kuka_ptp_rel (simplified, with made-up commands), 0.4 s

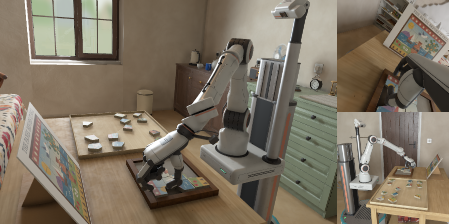R joints -36 15 106 -53 41 61, 609 315 34, 3 2 -100, 100 -8 3, 24, tips 24 35 155, 24 98 156, 9 62 103, -14 56 90, -30 55 82. Torso joints 324. Base. Camera 931 988 529, -42 -86 -30, -90 43 7

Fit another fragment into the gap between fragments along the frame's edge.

PTP_REL {A1 4.57, A2 -7.24, A3 7.48, A4 0.96, A5 -0.68, A6 -1.07}
GRIP(24.4)
SET_ring({ring_x 0.4, ring_y 1.0, ring_z 1.6})
SET_little({little_x -0.5, little_y 1.1, little_z 1.6})
